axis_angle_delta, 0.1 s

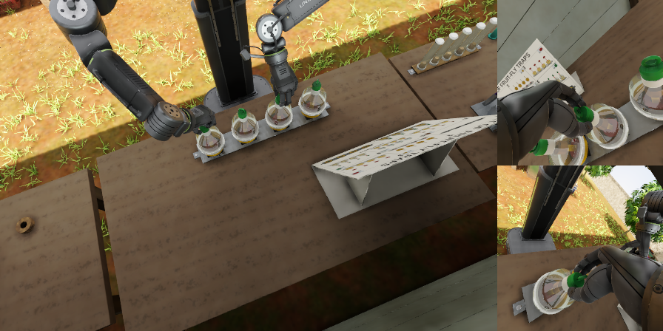R 505 -234 155, 0 0 -100, -57 82 0, 26, tips 13 20 105, 20 58 106, 5 58 105, -8 34 55, -18 33 50. L 505 15 156, 0 0 -100, -100 -8 0, 26, tips 12 -19 104, 20 -58 105, 6 -57 106, -8 -34 55, -18 -33 50. Base. Camera 957 -201 841, -38 6 -92, 35 93 -8

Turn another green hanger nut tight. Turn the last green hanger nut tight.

right position: 0.0 0.0 -0.1; rotation: 0.01 0.01 -1.00 4.0; gripper: 0.8; thumb: 0.0 0.5 0.0; index: 0.0 -0.4 0.0; middle: 0.0 -0.4 0.0; ring: 0.0 0.0 -0.1; little: 0.0 0.0 0.0
left position: 0.0 0.0 -0.1; rotation: 0.01 0.02 -1.00 3.5; gripper: 2.0; thumb: 0.0 -0.1 0.0; index: 0.0 0.3 0.0; middle: 0.0 0.3 -0.1; little: 0.1 0.0 -0.1
base: 0.0 0.0 0.0
